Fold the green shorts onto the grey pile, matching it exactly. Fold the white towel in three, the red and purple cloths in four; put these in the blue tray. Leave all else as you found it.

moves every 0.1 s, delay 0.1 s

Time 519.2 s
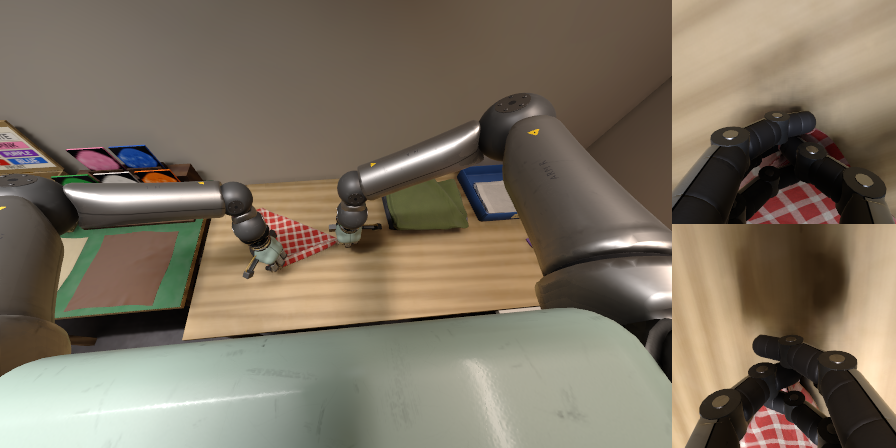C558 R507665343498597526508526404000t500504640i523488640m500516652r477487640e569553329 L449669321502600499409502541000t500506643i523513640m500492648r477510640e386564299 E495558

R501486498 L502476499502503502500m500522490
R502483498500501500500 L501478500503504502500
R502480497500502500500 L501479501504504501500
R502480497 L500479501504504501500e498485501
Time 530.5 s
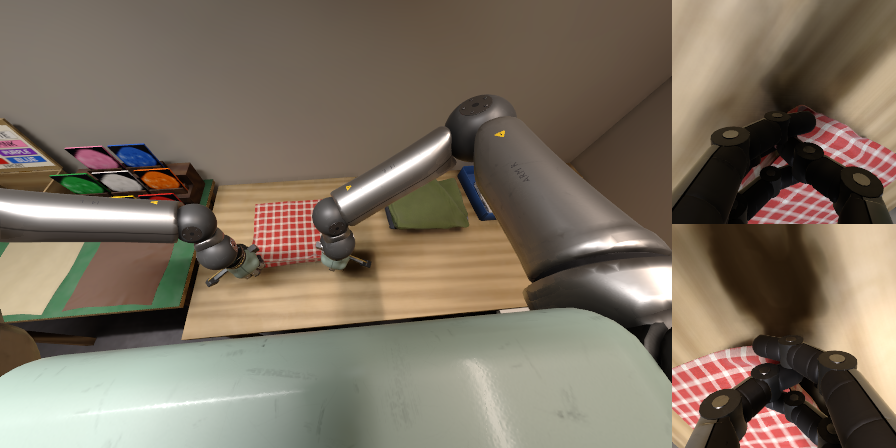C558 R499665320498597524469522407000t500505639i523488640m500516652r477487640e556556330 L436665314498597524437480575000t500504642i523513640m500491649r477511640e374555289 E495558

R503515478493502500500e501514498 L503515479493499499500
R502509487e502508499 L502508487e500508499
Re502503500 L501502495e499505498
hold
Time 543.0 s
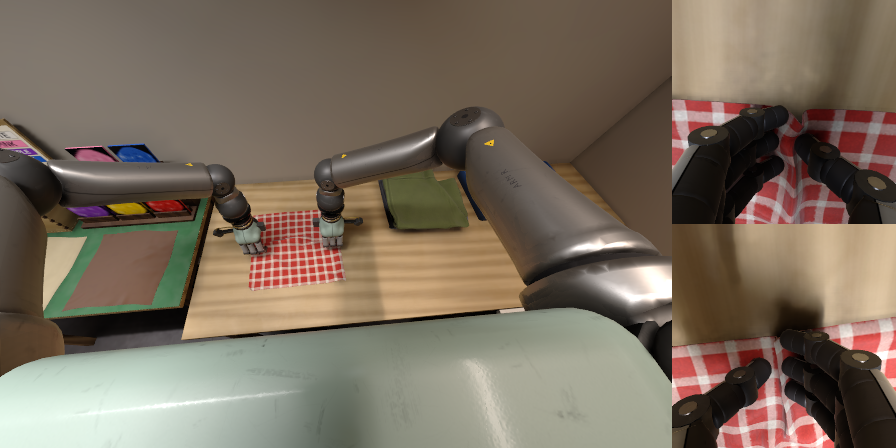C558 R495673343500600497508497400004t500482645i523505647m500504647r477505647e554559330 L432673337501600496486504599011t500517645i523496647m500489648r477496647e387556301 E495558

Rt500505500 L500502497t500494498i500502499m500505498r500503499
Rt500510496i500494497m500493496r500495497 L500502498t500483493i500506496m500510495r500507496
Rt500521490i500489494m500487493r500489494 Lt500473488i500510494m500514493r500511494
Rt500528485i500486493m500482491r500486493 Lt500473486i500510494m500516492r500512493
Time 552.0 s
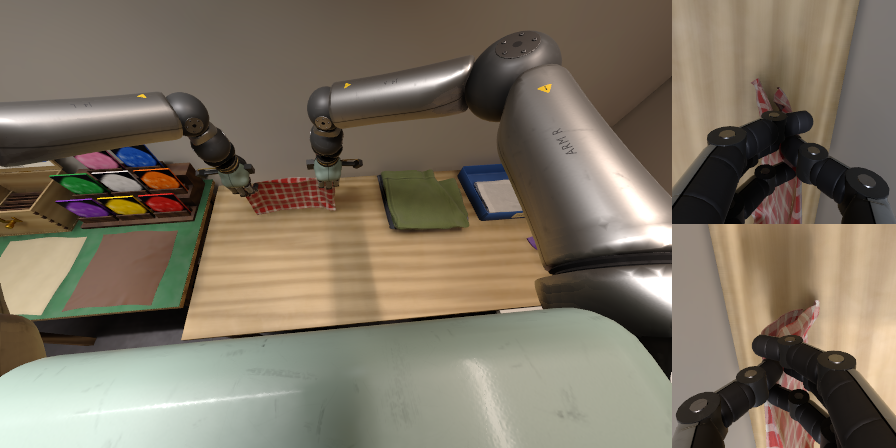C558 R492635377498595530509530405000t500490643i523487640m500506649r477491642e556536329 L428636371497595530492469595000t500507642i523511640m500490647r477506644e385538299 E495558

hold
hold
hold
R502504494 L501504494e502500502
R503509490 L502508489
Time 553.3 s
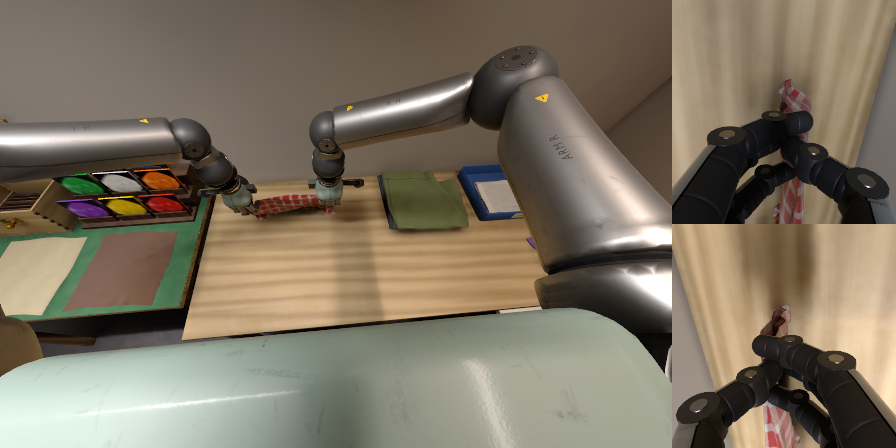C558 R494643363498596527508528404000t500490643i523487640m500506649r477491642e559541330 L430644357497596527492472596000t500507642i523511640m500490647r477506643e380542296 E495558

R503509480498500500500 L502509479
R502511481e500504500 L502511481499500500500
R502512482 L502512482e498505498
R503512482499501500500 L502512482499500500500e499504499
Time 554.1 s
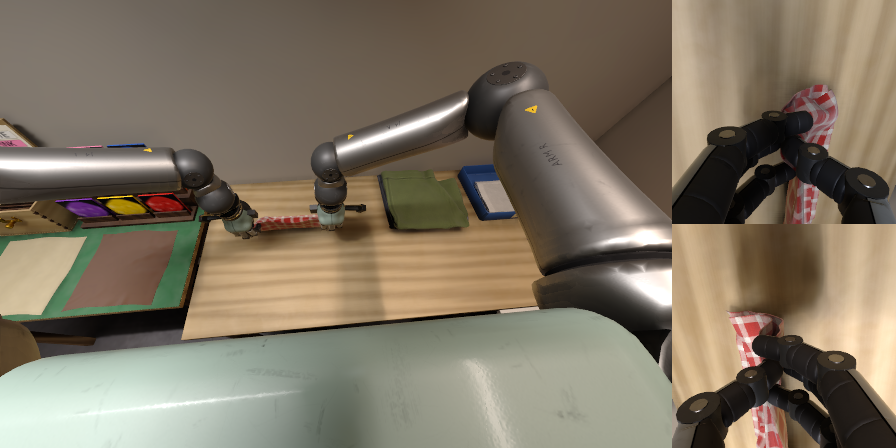C558 R495653347498597524508524403000t500490643i523487640m500506649r477491642e559546330 L431653341498597524492476597000t500507642i523511640m500490647r477506644e377546293 E495558

R502512483 L502512483498500500500
R503510485498500500500 L501511485
R503510485 L501510485498500500500
R502511485498500500500 L502510485
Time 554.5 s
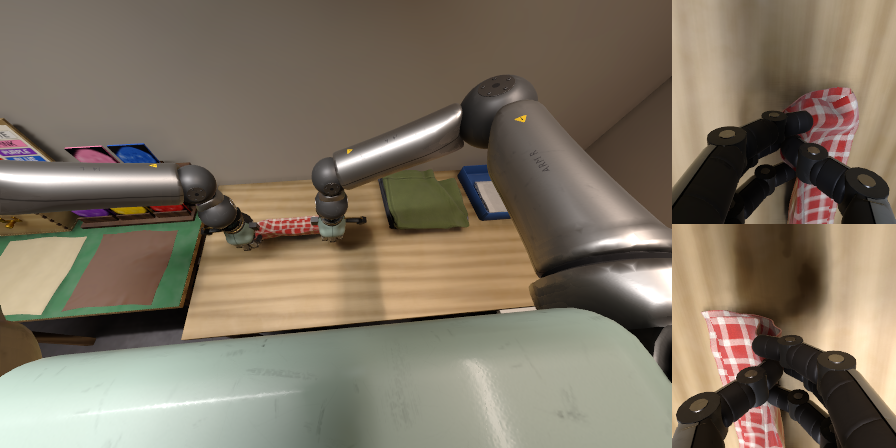C558 R496658340498598521508521403000t500490643i523487640m500506649r477491642e559550330 L432659335498598522492478597000t500507642i523511640m500490647r477506644e377549292 E495558

R502511485 L502511485498499500500
R502510485498500500500 L502510485
R503510485 L502510485498500499500
R503510485498500500500 L502510484
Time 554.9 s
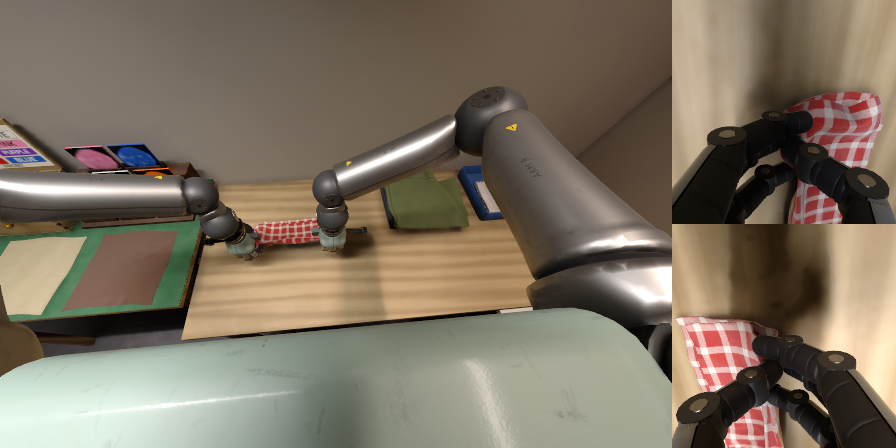C558 R496663334498598518508519402000t500490643i523487640m500506649r477491642e559553330 L432664328498598519491481598000t500507642i523511640m500490647r477506643e376552291 E495558

R502510483497500500500 L502509483497500500500e502503502
R503509481496501499500 L502509481496500500500
R503509480496501499500 L502508481496500500500
R503508480496500500500 L502508480496500500500
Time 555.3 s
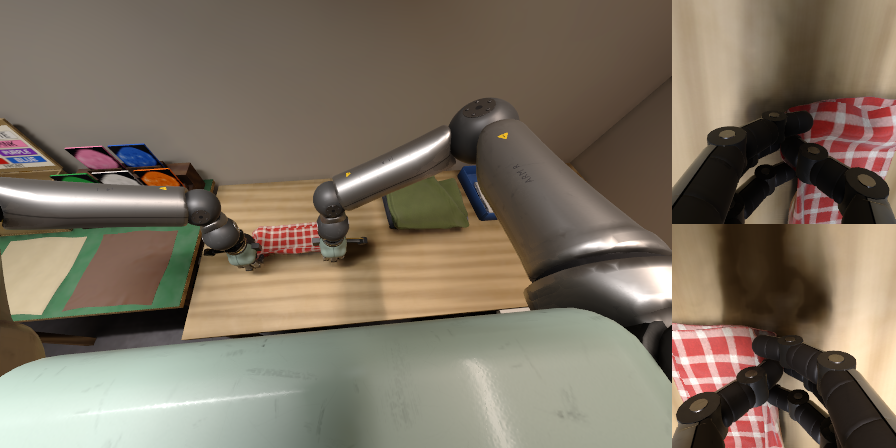C558 R497668327499599514508514401000t500490643i523487640m500506649r477491642e558558330 L433668321499599514492486599000t500507642i523511640m500490647r477506643e376554291 E495558

R502504488497500500500 L501504487497500500500
R502501496
hold
hold
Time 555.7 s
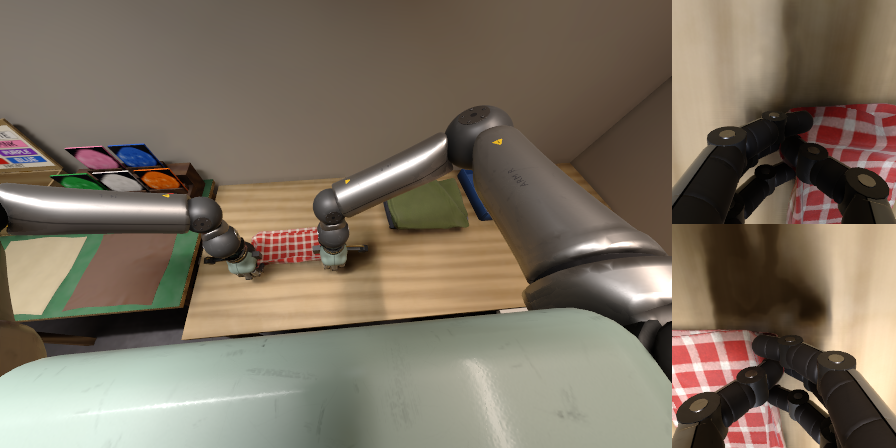C558 R497670322499599510508510401000t500490643i523487640m500506649r477491642e558559330 L433670317499599511492489599000t500507642i523511640m500490647r477506644e376555291 E495558

R501499498t500521488i500501500m500480490r500496498 L501499498499500500500
R501499497499500500500t500512493i500510503m500490494r500506501 L501499497t500491494i500491503m500509495r500497499
R501499496t500494499i500526506m500509498r500523504 L501499497499500500500t500509501i500475506m500493499r500485502
R502499497498500500500t500481502i500537506m500515498r500534504e499498500 L501499496498500500500t500522503i500463506m500484499r500472503
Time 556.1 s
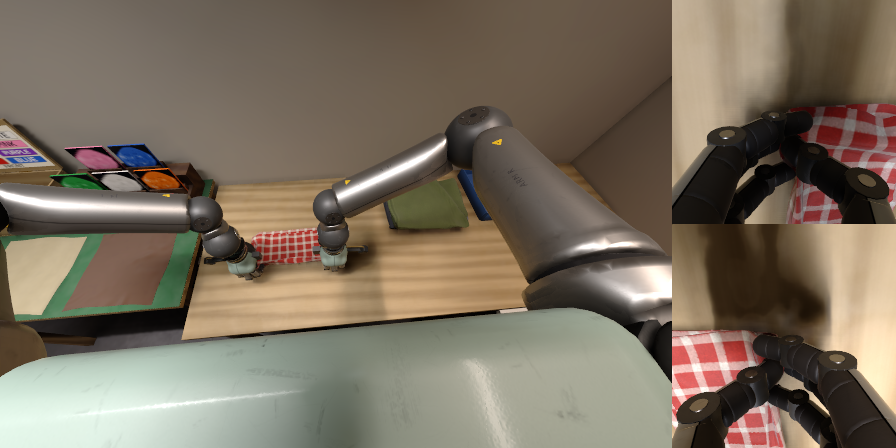C558 R497670322499600510508510401000t500491643i523492642m500507648r477494643e558559330 L433670316499600510492490599000t500507642i523507641m500490647r477504643e377555291 E495558

R501499496t500477503i500529504m500522499r500529503 L501499496t500526504m500481500r500474503
R501499496499500500500i500518501r500519501 L501499497499500499500t500519502r500480501
R501499496499500500500t500491501i500511500m500511500r500511500 L501499496498500499500i500491500r500487500
R501499496498499500500i500506500m500504500r500505500 L502499496m500497500
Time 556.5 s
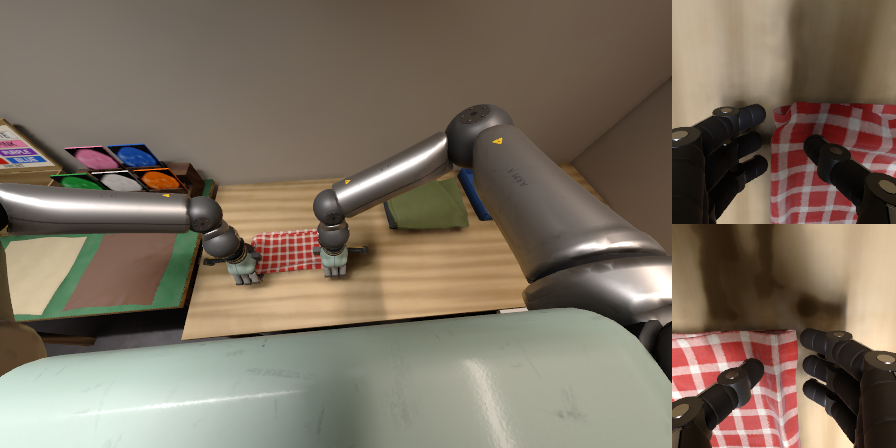C558 R497670320500600507508507401038t500471645i523524647m500527647r477525647e558558330 L433670315500600507492493599039t500529645i523474646m500472647r477477646e376555291 E495558

R501499496 L502499497499500500500t500501500
R501499496498500500500r500501500 L502499496498500500500
R501499496 L501499496
R501499497499500500500 L501499496499500500500
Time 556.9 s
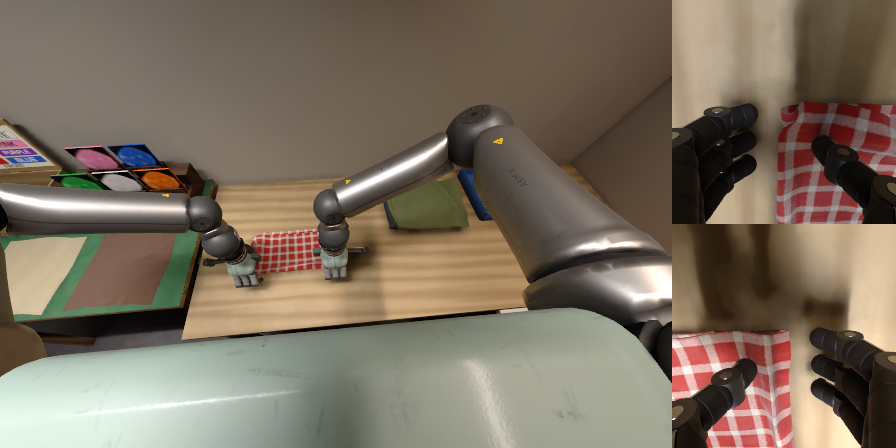C558 R497669319500600505509505400042t500470645i523528647m500529647r477529646e558559330 L434670313500600504492496600043t500531645i523471646m500471647r477471646e376555291 E495558

hold
hold
R501500499
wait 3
R501495497 L500495498
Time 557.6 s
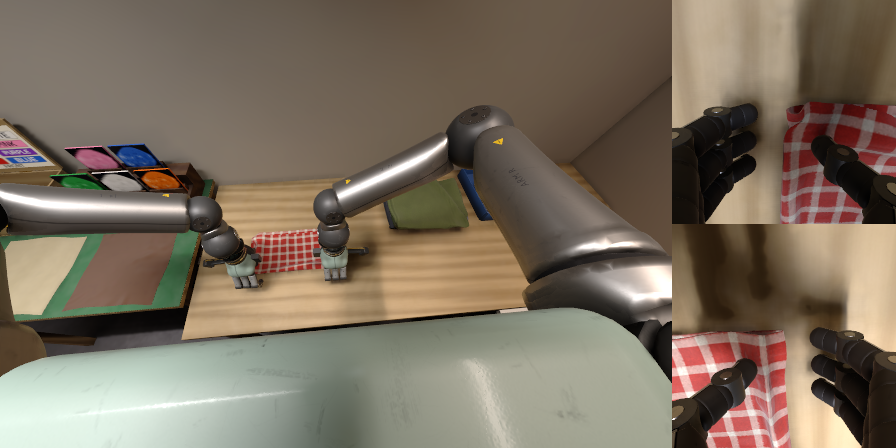C558 R497670318500600504509504400042t500470645i523528647m500529647r477529647e558559330 L434670313500600504492496600042t500531645i523471646m500471647r477471646e376555291 E495558

R502491496 L500490496
R502489495500500501500 L500488495
R502489495 L500489496499499501500
R502489496 L500489496
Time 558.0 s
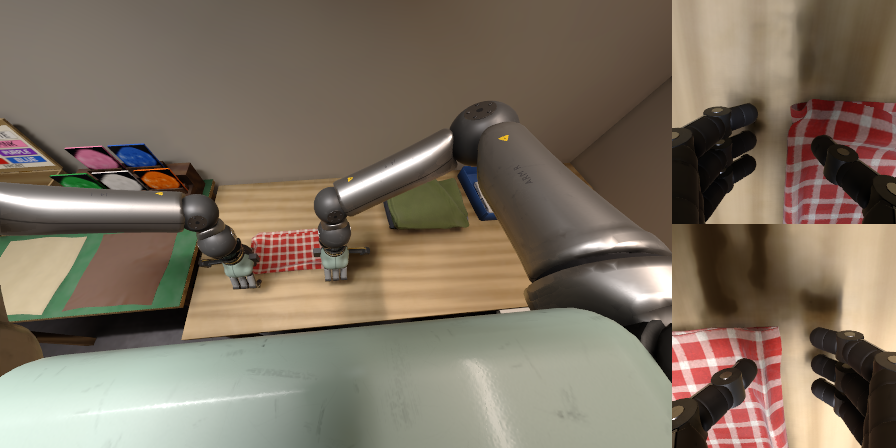C558 R498666317499600504509504400042t500470645i523528647m500529647r477529647e560556330 L433666311500600503491497600042t500531645i523471646m500471647r477471646e375553290 E495558

R502490496499500500500 L500490496500500500500
R501494497 L500493497
R500497498
hold
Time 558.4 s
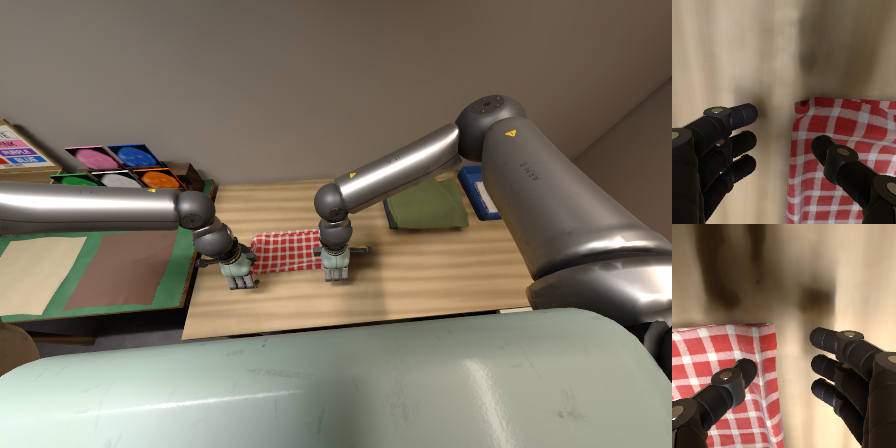C558 R498663316499600503509503400042t500470645i523528647m500529647r477529646e560555330 L433663310500600503491497600042t500531645i523471646m500471647r477471646e374552289 E495558

hold
hold
hold
R500492499501506500500t500497500i500503500m500503500r500503500 L495492500500500499500
R499484500501513501500t500494500i500507500m500506500r500506500 L489484501501500498500
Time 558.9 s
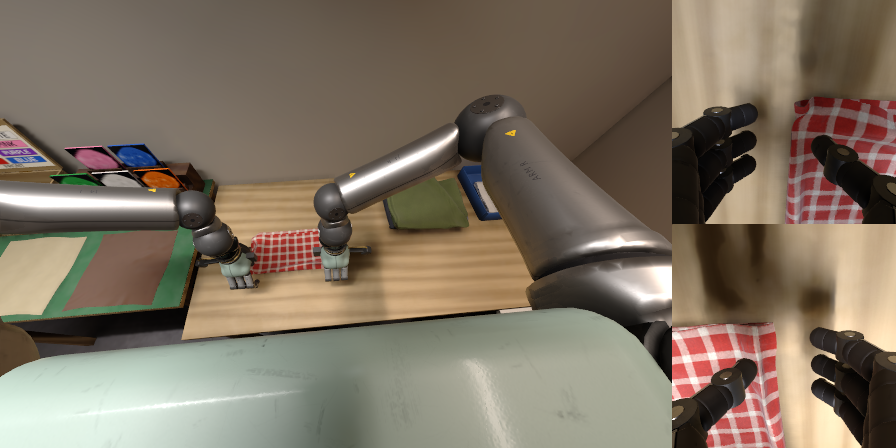C558 R498662316499600503505503400043t500469645i523529647m500529647r477529647e560554330 L432662310500600503491497600042t500531645i523471646m500471647r477471646e373551288 E495558

R498481499502515501500t500490500i500510500m500509500r500509500 L486480501501500497500
R498482499502514501500t500491500i500509500m500509500r500509500 L486480500501500497500e484488479
R497482499501514501500 L485481501501500497500e486488479
R498482500501515501500 L486481501501500497500
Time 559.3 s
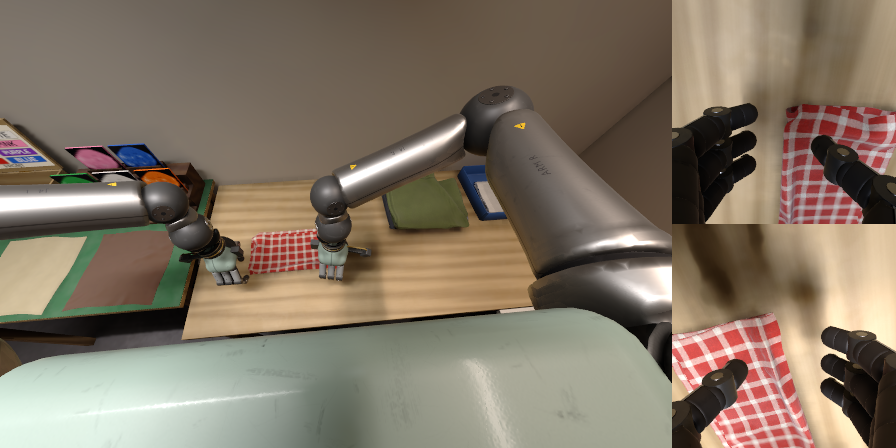C558 R497654316499600506483505402061t500460645i523539647m500539647r477539647e561551331 L426654311505600505491495599042t500531645i523471646m500471647r477471646e366546278 E495558

R498481500501514500500e496487501 L487481502501500497500
R498483500501514500500 L487482502
R497486501501515501500e494479500 L487484503500500498500
R496490502500515501500e494482500 L488488505500500498500
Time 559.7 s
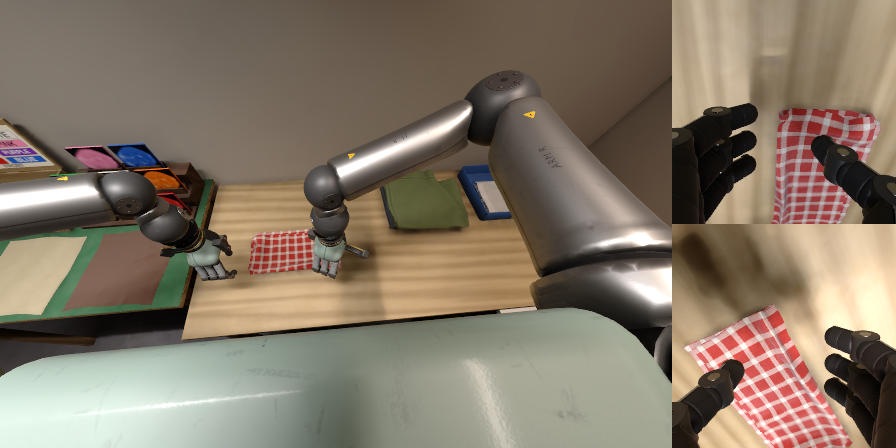C558 R495647317499600507462506408063t500459645i523539647m500540647r477540646e559545331 L420647313509599506491495599042t500531645i523471646m500471647r477471646e361544268 E495558

R495492504500515501500 L488490506
R494494504500515502500 L489490506500500499500
R495493504501515502500e494492499 L490489507501500498500
R495492503501516501500e491485499 L489490506
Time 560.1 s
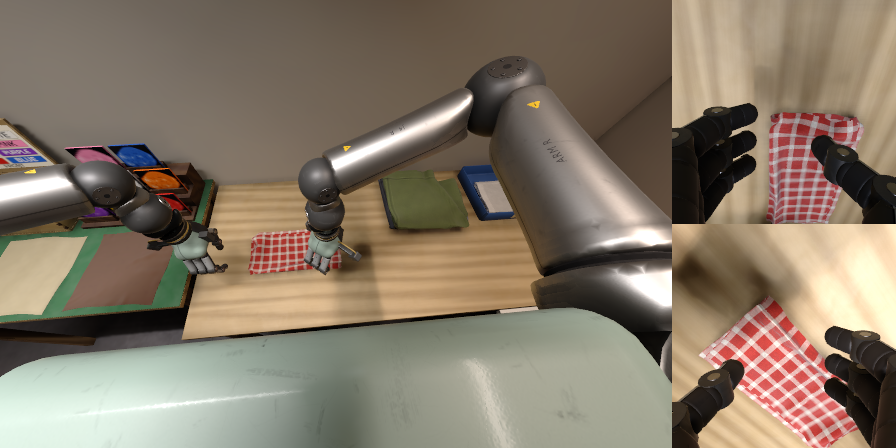C558 R493644318499600508442506419063t500459645i523539647m500540647r477540646e557541330 L415642316511599506491495599042t500531645i523471646m500471647r477471646e359543263 E495558

R494492502500515501500e493489499 L488490505500500499500
R495493503500515501500e497496500 L488490505500500498500
R496493504501515501500e497499500 L489490506
R495493504501515502500e498500500 L490489507500500499500
